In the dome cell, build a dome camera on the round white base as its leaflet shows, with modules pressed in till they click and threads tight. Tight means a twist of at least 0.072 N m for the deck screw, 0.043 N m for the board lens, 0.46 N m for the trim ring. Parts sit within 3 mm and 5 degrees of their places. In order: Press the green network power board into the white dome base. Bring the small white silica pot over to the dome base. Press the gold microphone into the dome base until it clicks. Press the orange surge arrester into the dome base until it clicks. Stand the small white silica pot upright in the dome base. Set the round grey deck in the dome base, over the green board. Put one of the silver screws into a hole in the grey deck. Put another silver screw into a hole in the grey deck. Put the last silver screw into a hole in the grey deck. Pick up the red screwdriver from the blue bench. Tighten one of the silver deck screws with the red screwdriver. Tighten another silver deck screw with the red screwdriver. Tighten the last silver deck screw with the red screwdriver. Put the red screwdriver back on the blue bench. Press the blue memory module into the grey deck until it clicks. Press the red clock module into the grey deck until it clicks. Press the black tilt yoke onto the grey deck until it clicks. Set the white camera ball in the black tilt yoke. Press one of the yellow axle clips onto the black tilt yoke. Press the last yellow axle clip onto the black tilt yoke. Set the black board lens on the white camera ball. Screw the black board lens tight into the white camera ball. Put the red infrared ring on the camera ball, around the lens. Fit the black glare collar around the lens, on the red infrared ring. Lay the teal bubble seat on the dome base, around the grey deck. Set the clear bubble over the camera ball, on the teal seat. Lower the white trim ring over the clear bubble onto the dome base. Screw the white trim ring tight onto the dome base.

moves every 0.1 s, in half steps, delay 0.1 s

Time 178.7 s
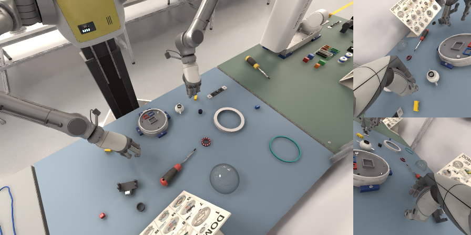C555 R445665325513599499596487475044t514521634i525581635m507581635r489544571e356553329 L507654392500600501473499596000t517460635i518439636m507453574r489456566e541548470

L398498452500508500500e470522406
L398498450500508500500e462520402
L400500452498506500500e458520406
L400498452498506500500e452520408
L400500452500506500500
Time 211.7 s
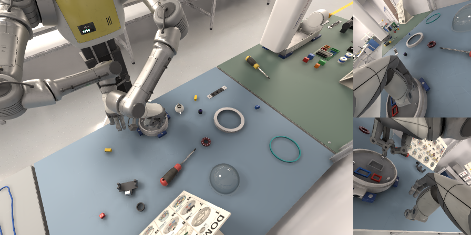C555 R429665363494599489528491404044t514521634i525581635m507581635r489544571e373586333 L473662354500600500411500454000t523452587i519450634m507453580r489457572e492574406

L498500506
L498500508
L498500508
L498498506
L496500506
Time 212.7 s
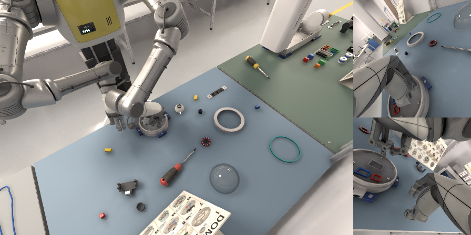C555 R429665363494599489528491404044t514521634i525581635m507581635r489544571e373586333 L473662355500600500411500454000t523452587i519448634m507453580r489457572e493574406

hold
hold
hold
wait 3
L498500502
hold
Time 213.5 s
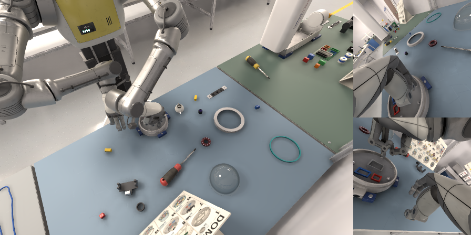C555 R429665363494599489528491404044t514521634i525581635m507581635r489544571e373586333 L472662355500600500411500454000t523452587i519448635m507453580r489457572e493574406

L498496502
L498492502
L500486502
L500480502
L500464502
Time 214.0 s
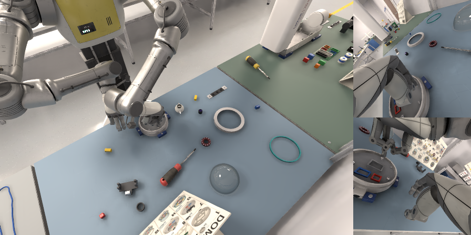C555 R429665362494599489528491404044t514521634i525581635m507581635r489544571e373586333 L472660355500600500411500454000t523452587i519448635m507453580r489457572e493573406

L500452502
L500458504
L500472504
L502486502
L500494502
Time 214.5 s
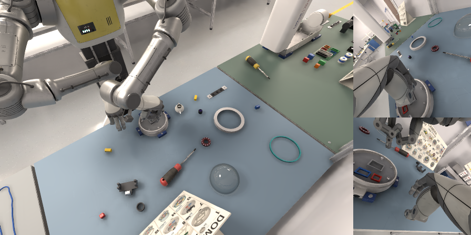C555 R429665363494599489528491404044t514521634i525581635m507581635r489544571e373586333 L472651355500600500411500454000t523452587i519448635m507453580r489457572e494567406

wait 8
Ri500501500
Rt499494502i500508502m500504501r500499504
Rt497483502i500520503m500514502r499499522
Rt496474500i500523501m500525501r498524552
Rt496476497i499519498m500526499r498553555
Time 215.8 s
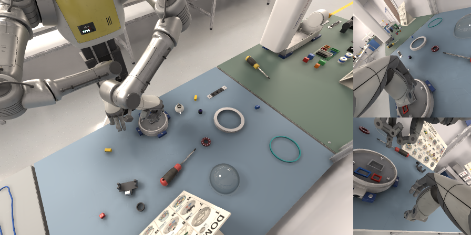C555 R429665363494599489528491404058t512514636i525591638m507586636r489542578e373586333 L472651355500600500411500454000t523452587i519448635m507453580r489457572e494567406

Rt498485497i499512497m500518498r500566535
Rr501548509
hold
Rr501509499
Lt500500501i500498500
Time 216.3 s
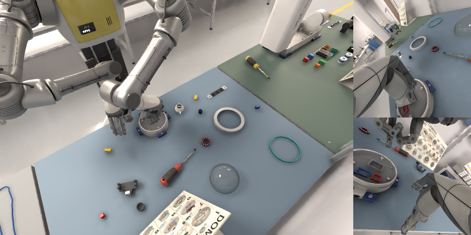C555 R429665363494599489528491404103t509490633i524612635m507612635r488610632e373586333 L472651355500600500411500454000t523452587i519448635m507453580r489457572e494567406

Lt498501516i499484504m499500510
Lt494517539i500464505m498491531
Lt488546545i503449502m499462550
Lt489552530i506460498m500437543
Lt492542508i507472495m502453523
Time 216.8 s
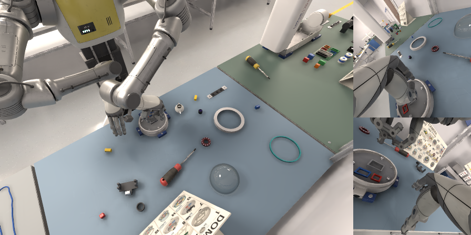C555 R429665363494599489528491404103t509490633i524612635m507612635r489614632e373586333 L472651355500600500411500454022t516467625i518415639m505444613r489457572e494567406

Lm502471503
Lt499508498m501488499
hold
Lm500496500
R498496500 L504498498500506500500t501494500i501499499m500506500
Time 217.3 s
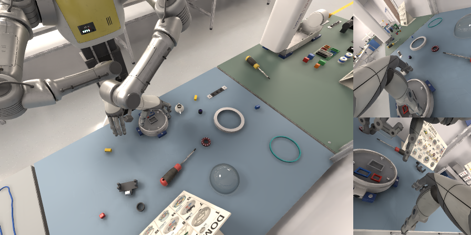C555 R429665363494599489528491404103t509490633i524612635m507612635r489614632e373586333 L472651355500600500411500454104t509510633i525392636m507387635r489457572e494567406

R490490492500498500500e488476492 L510500486500516500500t502490501i501503499m500510500
R478480478502494498500e472448486 L518504470498528500500t502488500i500505499m500513500
R466468462504488498500e442426480 L528508454496540498500t502489500i500506499m500512500
R452456446506484498500e400412476 L534508442496550498500t502490500i500507499m500511500
R440444432508482496500 L536508436496558500500t502490500i500509500m500511500
